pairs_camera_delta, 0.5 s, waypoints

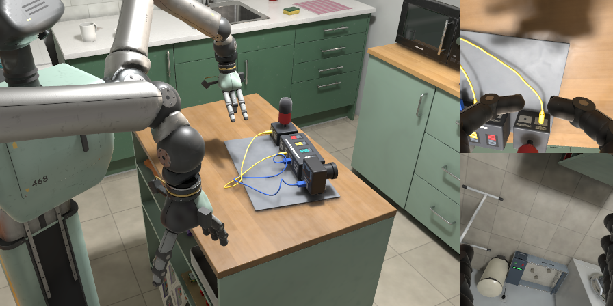R -78 189 851, 0 84 54, 66 -41 63, 126, tips 0 -75 145, 23 74 147, 0 74 147, -23 74 147. L 7 -149 1609, 10 88 46, -25 -42 87, 20, tips 0 20 129, 23 -103 129, 0 -18 130, -23 -98 133. Base. Camera 900, 0 -84 -54

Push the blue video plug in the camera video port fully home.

R: position x=+1 y=+0 z=+0 | L: position x=+81 y=+106 z=-145 rotation rx=+4.2 ry=+0.4 rz=-0.5 thumb thumb_x=+0 thumb_y=+0 thumb_z=+0 index index_x=+0 index_y=+0 index_z=+0 middle middle_x=+0 middle_y=+0 middle_z=+0 ring ring_x=+0 ring_y=-4 ring_z=-4 | base forward=+0 left=+0 turn_left=+0.0
